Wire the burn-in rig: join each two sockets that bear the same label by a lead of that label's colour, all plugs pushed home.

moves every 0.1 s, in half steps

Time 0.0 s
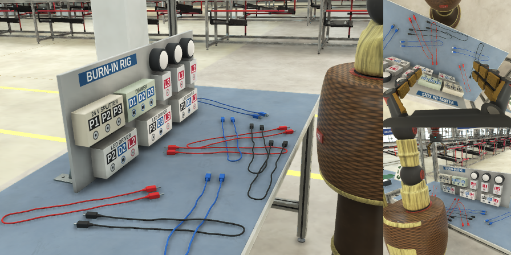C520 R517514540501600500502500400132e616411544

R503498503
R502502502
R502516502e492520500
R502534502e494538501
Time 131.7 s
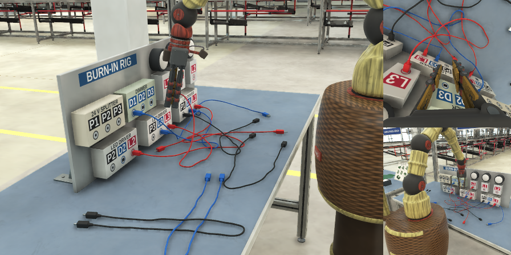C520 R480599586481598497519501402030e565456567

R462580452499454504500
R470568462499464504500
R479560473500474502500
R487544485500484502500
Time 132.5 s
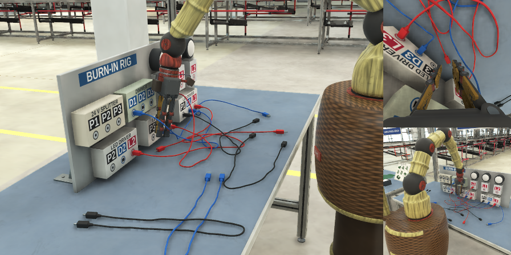C520 R472618577481598490548500412030e552470567

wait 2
R502498498
hold
R504498501
R504498501
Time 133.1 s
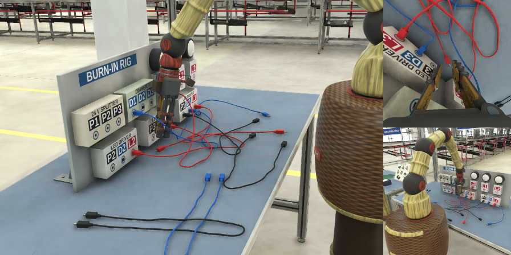C520 R472618577481598490548500412030e552470567

hold
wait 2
R506510501500496500500
R509524506500494500500
R513538507500494500500
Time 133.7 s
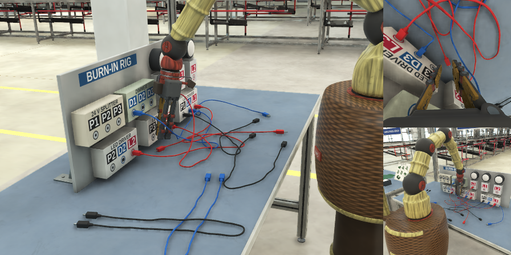C520 R473621578482598490550500413030e551472568

R511542507500494500500
R508538502
R502526500500498500500
R502516498
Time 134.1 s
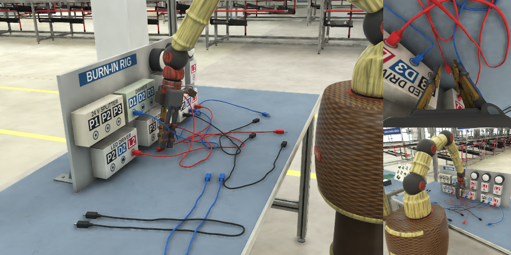C520 R474628579482598489552500414030e549477569

R502510498
R502504498
hold
hold
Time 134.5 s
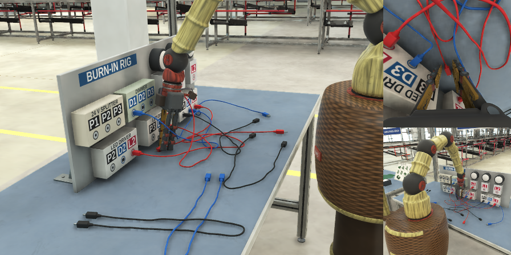C520 R474631579482598489552500415030e548479570

R502500498500500500470
hold
hold
hold
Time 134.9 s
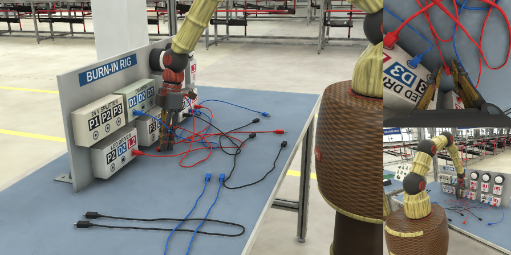C520 R474631579483598489552499415024e548479570

hold
hold
hold
hold
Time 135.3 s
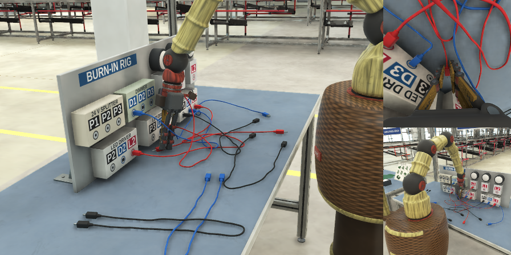C520 R474631579482598489552500415014e548479570

hold
hold
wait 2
R506472501
R512444503500502500500
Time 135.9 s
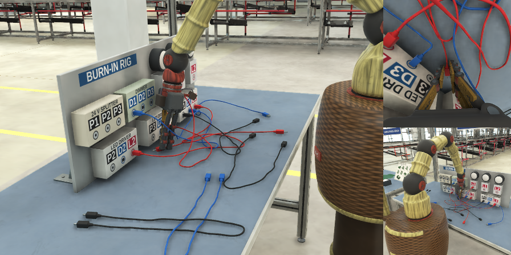C520 R474631579482598489552500415014e549478570

R523418505500504500500
R544414506500506500500
R561410510500510500500
R575412515500512500500
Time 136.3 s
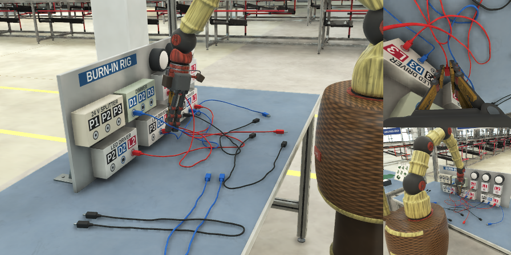C520 R482613580481598490548500412014e560464568

R581416522500514498500
R583422533498516498500
R581428551498520498500
R575436566500526498500
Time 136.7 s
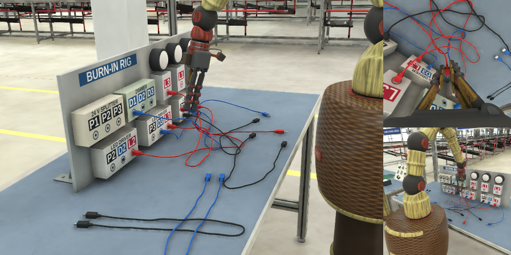C520 R498597587479598492538500407014e576449568

R570448581500528498500
R564456590500530498500
R560462598500532498500
R557462601500534498500
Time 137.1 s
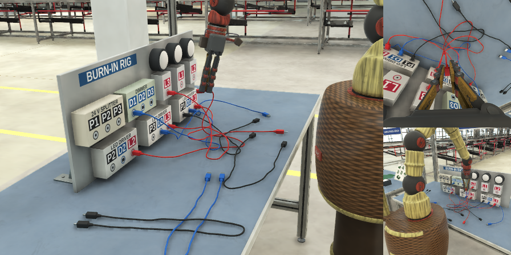C520 R511588605478598496518500402014e588443572

R557464601500532498500
R555464601502532498500
R555464603502532498500
R553468602502534498500
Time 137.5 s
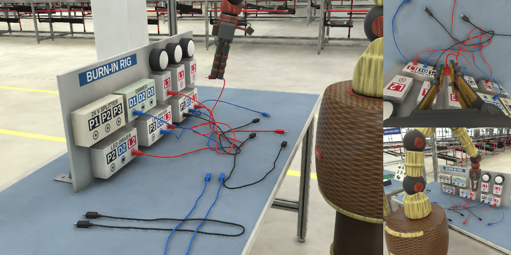C520 R522582625478598500495499400014e596440577

R541480608500534498500
R524498612502532498500
R498522608502528498500
R478542600502524498500
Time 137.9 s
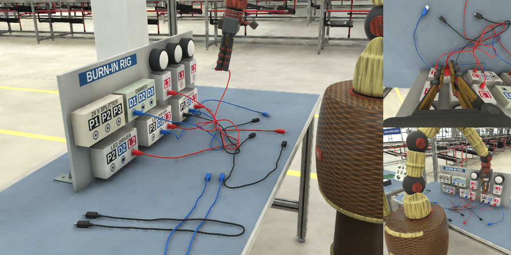C520 R527581647480598505474499403014e596444587

R463552584502518500500
R458548568502514500500
R460538548
R464524531503504503500
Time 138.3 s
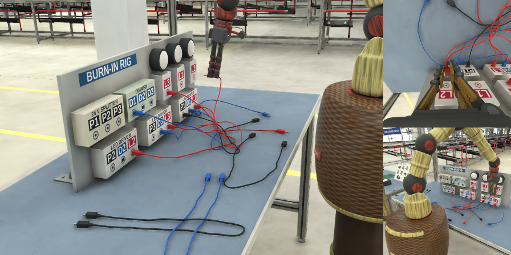C520 R519591662481598506464499407014e587454598

R471512518503502503500
R477502509
R482496506
R487496505
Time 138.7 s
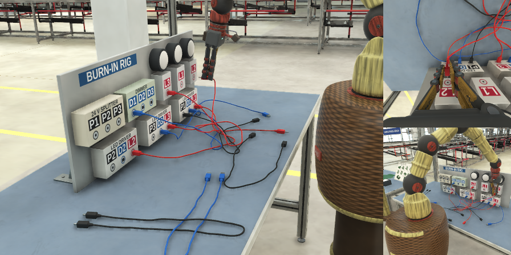C520 R515594665480598508463500407014e583458601

R491496504
R495496503
R498496502
R498496498
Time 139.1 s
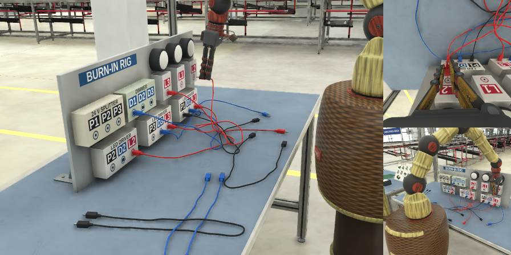C520 R512593666480598508463500407014e582459601

hold
hold
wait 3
R502494498
hold
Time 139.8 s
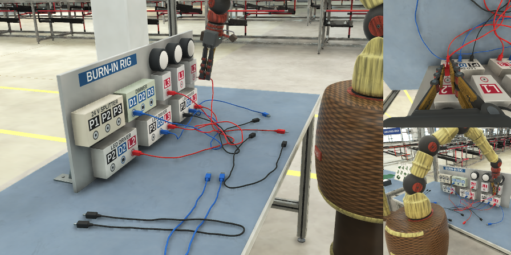C520 R512594666480598508463500407014e582459601

hold
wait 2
R500496500
R496496501
R494496501
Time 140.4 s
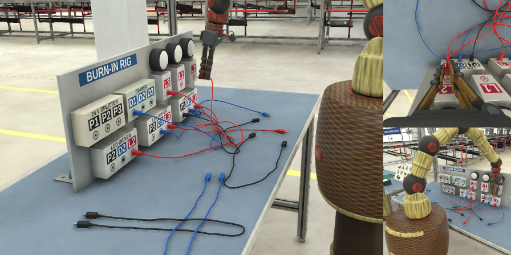C520 R512593666480598508463500407014e582459601

R494496501500502498500
R494496501
R491496502500500500500
R491496502
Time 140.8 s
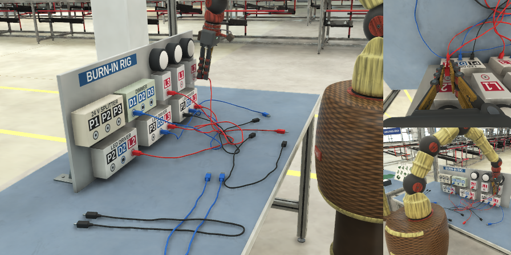C520 R510593667481598508463500407014e581460602

R491496502
R489494504
R487494505
R484494507
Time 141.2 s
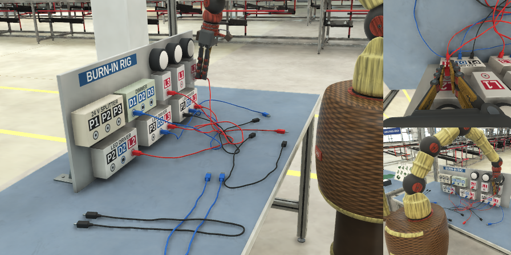C520 R508593667482598507463500407014e579461602

R484496507
R482494508503500505500
R479494510
R475492511505500507500
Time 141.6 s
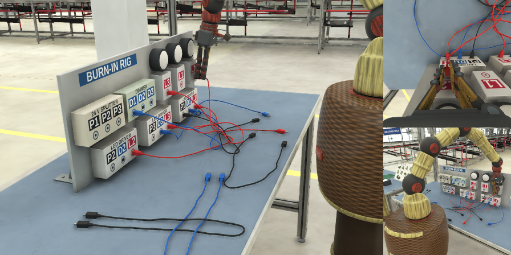C520 R507593667482598507463500407014e578463603

R473492512
R475492511505502507500
R473490512
R473490512504502509500
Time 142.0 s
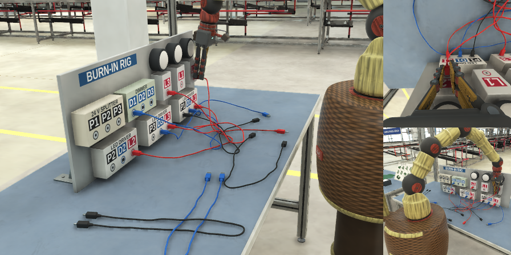C520 R506594668482598507463500407014e577464604

R468488513
R464488516
R498500500500500500500
hold
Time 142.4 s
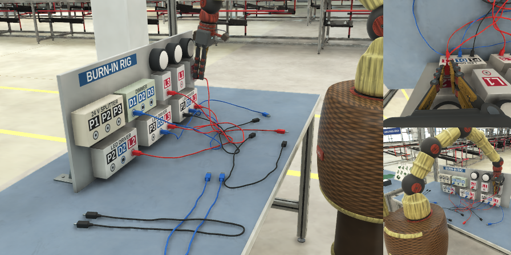C520 R505594668482598506463499407014e577464604

hold
hold
hold
hold
R497500497502500502516
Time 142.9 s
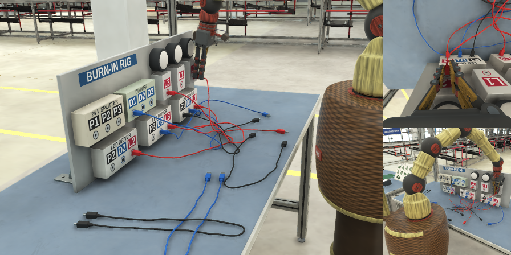C520 R505594668482598506463499407014e577463604

R498500498
hold
R500498498
hold
hold
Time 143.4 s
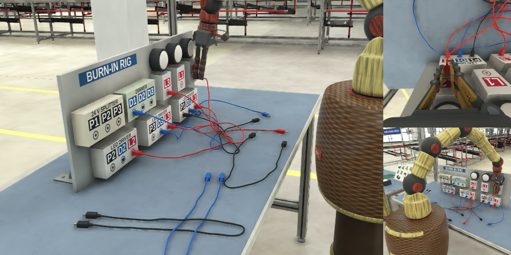C520 R506594668482598507463499407014e578463603

R501498496
R503496497
R510486492500500500500
R518470486500502500500
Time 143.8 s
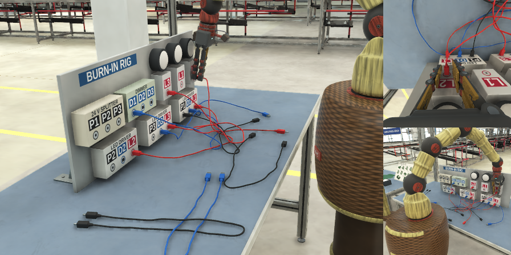C520 R506594668482598506463499407030e578462603

R527462461500504500500
R533466434500508500500
R533484407500512500500
R531500390500516500500
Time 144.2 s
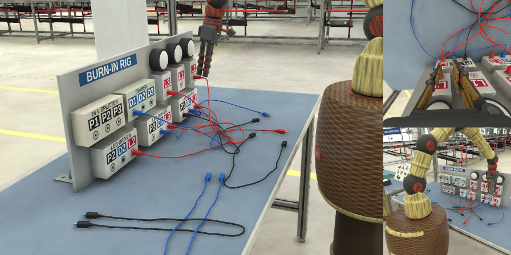C520 R511588659482598508459500409030e584453594

R529514381500516500500
R524516382498518500500
R521518382498522500500
R514518382498524500500
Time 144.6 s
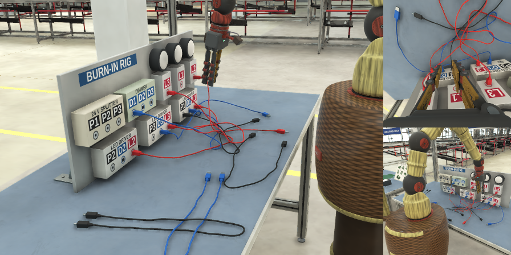C520 R516591632483598511446500416030e586447582

R509520379498528500500
R503520380500530502500
R498522381500534502500
R492520381498536502500
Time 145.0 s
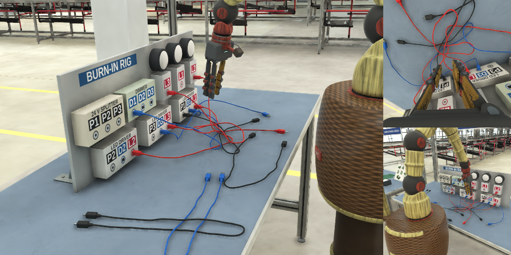C520 R517596608485598515430500429030e585445570

R490520381498538502500
R490520381498538502500
R492520379498538502500
R492520379498538500500
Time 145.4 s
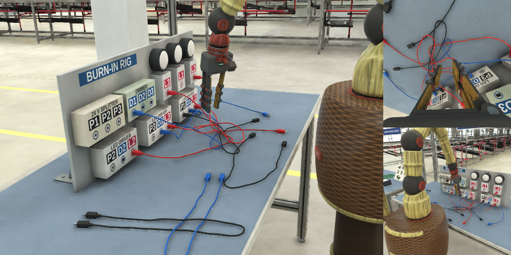C520 R514601584489598518414499450030e582447558

R492522381498538500500
R489522383498538502500
R492522381498538502500
R492522381498538502500
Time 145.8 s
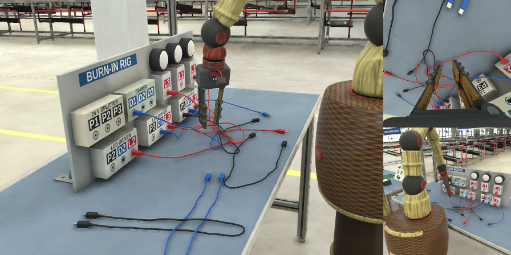C520 R512606559494598521403500474030e577452545

R492522381498538502500
R491522383498538502500
R492522390498536500500
R494522400498532500500
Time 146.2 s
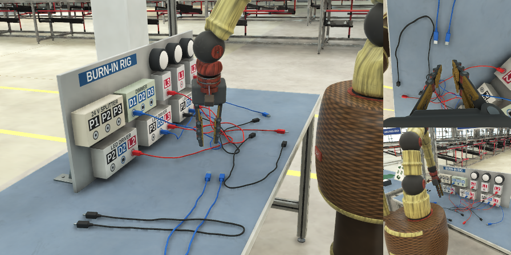C520 R510611535499597522400499500030e571458532

R495526421496526501500
R495528439496520501500
R498526465496514499500
R500520484498508500500
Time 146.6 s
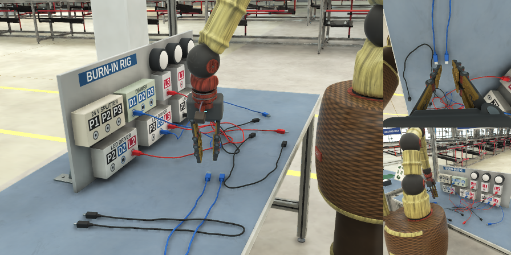C520 R509617522503598522401500514030e567464525

R501512496
R502504500
R502500502
hold
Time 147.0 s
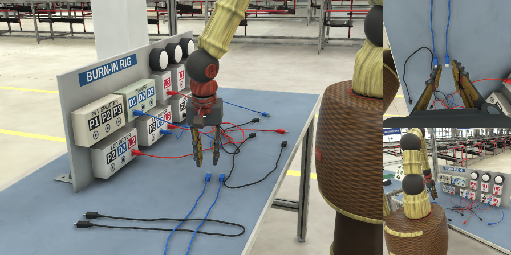C520 R509619521503598521401500516030e566465524

hold
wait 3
R501496504
R501496506
hold
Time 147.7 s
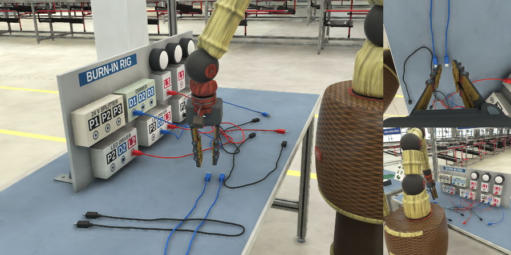C520 R509619522503598521401500516030e565465525

hold
hold
R501510494
R501522488500502500500
R501536486498504500500
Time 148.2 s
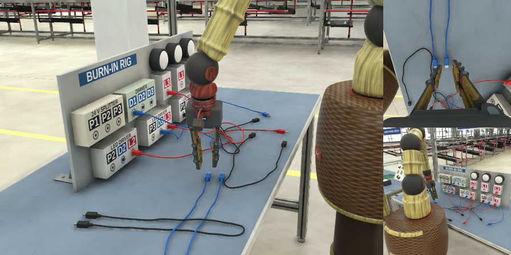C520 R509622521503598521401500516030e564467524

R501540488498504502500
R501536494
R502528500
R502516502
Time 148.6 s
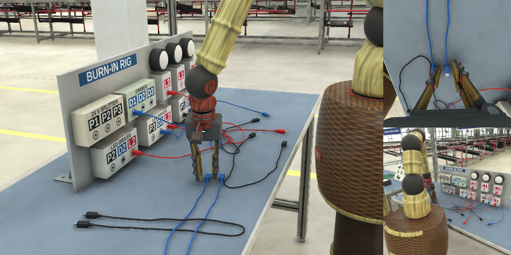C520 R509629519503598520402500518030e561473522

R503510503
hold
R502500500
hold
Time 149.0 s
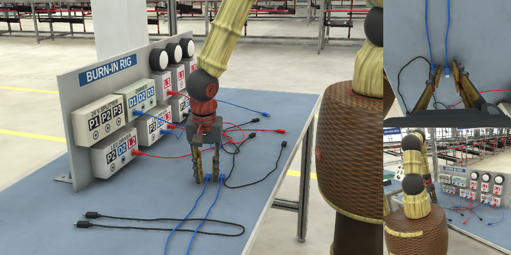C520 R509631519503598520402499518030e560474522

hold
R502500500500500500470
hold
hold
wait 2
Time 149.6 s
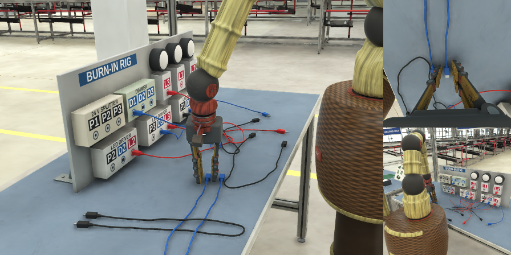C520 R508631519503598520402499518024e560474522

hold
hold
hold
hold
